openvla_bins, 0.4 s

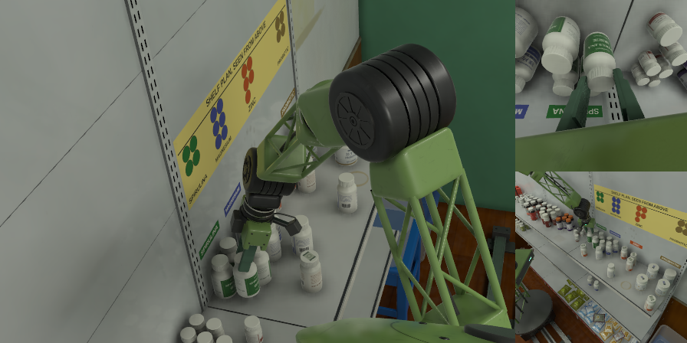R -32 191 1451, -23 79 57, 11 60 -79, 36. Base. Camera 1145, -11 -78 -61

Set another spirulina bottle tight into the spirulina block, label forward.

129 138 136 128 128 128 69 128 128 128
